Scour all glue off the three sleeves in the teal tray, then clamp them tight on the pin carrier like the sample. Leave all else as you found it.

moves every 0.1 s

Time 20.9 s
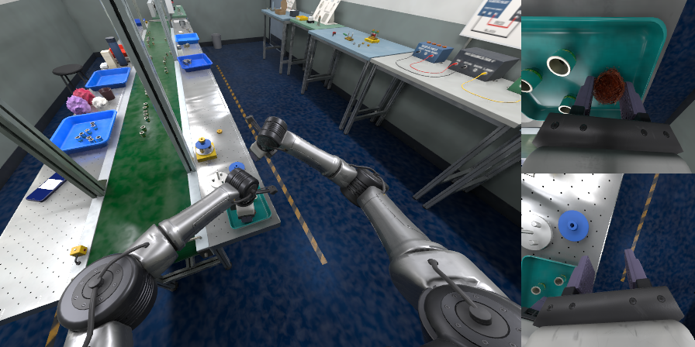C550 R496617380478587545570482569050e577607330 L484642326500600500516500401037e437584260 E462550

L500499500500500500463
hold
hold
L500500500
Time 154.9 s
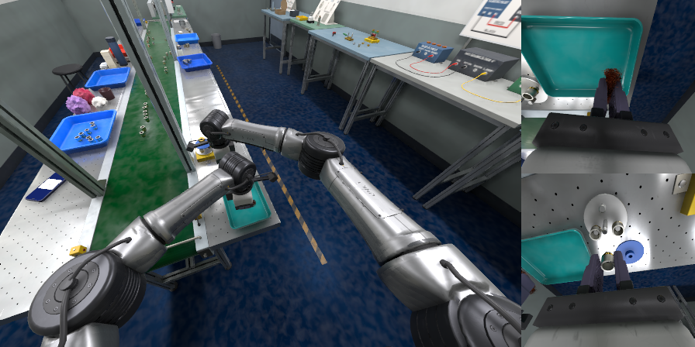C550 R462622368500600499469501595021e537577335 L485627326502600500516500401008e435577260 E462550

L500502500500501502500
hold
hold
R490500497500500501500 L501508500
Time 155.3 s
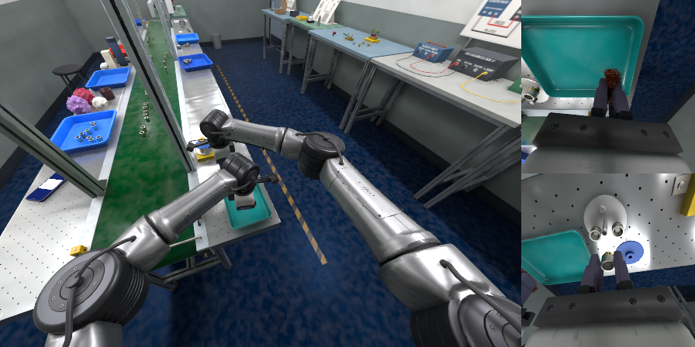C550 R462622368500600499469501595021e537577335 L485628326500600500515500401008e436577261 E462550

R478501493500500502500 L500517499
R467502489500500503500 L499523499
R465506489499500504500 L499522499500499499500
R476514492 L500518500
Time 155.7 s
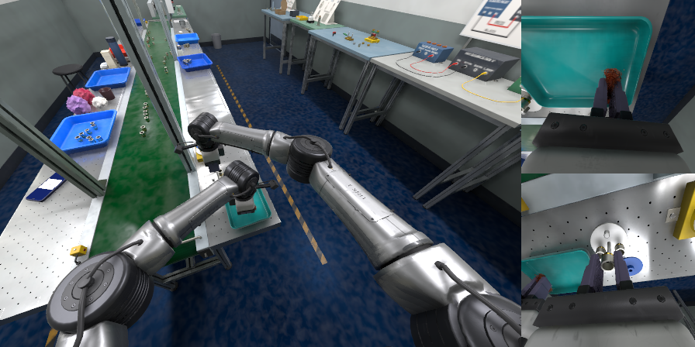C550 R451624365496600498469500595021e527578332 L485636326500600500516500401008e437582260 E462550

R491522497500500502500 L501514500
R499522500 L502511500
R501518500 L501510500
R500513500
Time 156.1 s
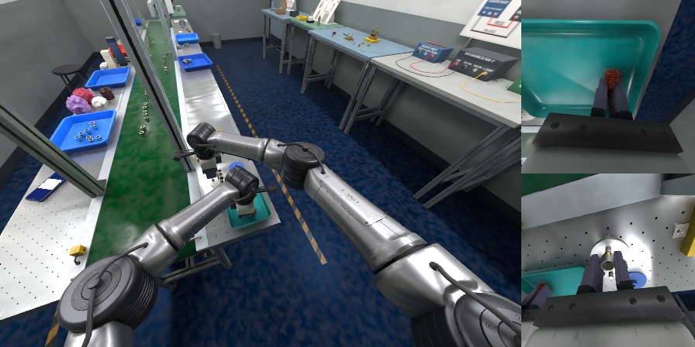C550 R448632364494600498469500595021e525582330 L485641326501600500516500401008e437584260 E462550

R499510500 L499502500
R499510500
R500509500
R500506500
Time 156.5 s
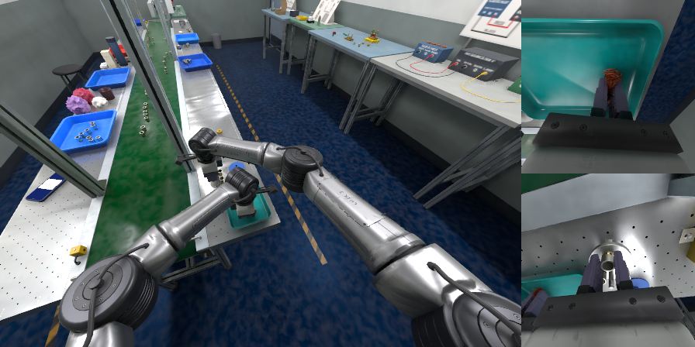C550 R448637364494600498469500595021e524584330 L485641326501600500516500401008e437585260 E462550

hold
hold
hold
R500500500500500500510 L500500500500500500539
hold
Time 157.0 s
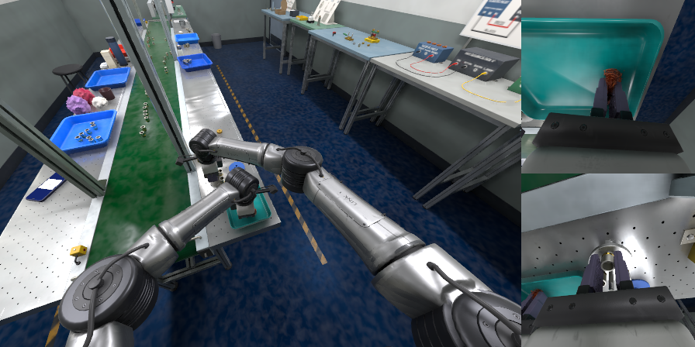C550 R448637364494600498469500595021e525585330 L485641326501600500516500401008e437585260 E462550

hold
hold
hold
hold
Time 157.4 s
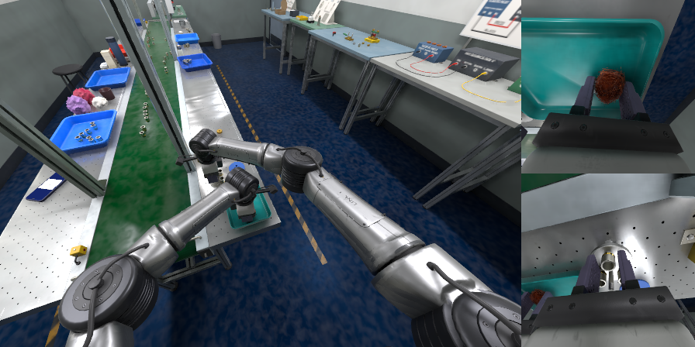C550 R448637364494600498469500595031e525585330 L485641326501600500516500401046e437585260 E462550

hold
hold
R500493500 L500494500
R500482500 L500483500
R503471503501505503514 L494474505505504501460
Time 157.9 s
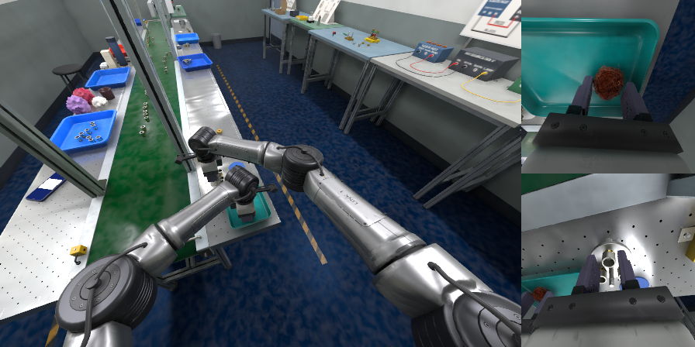C550 R448634364494600498469500595031e525583330 L485638326501600500516500401047e437583260 E462550

R509465508503513508500 L483469515514510503460
R517468514506522514500 L472474523523517505460
R523478518507530520500 L465482529530522507500
R527490520507533523500 L462489531534525508462
